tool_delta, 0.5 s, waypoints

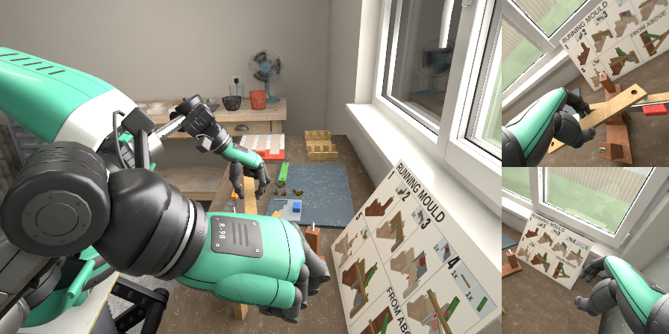R 7 246 251, 11 93 35, 99 -13 3, 36, tips 15 21 124, 24 72 125, 6 72 126, -10 41 66, -22 39 60. L -22 378 699, 3 100 0, -100 3 -4, 23, tips 15 -25 124, 24 -63 126, 7 -63 125, -10 -43 56, -22 -42 51. Base. Camera 1413, -2 40 92, 100 6 0

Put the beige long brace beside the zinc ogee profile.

R500500500500501501500t500500500i500500500m501500500r500500501l500500500 L589540513500500495486t502478494i498510496m499510496r500501500l501500500 B500500500
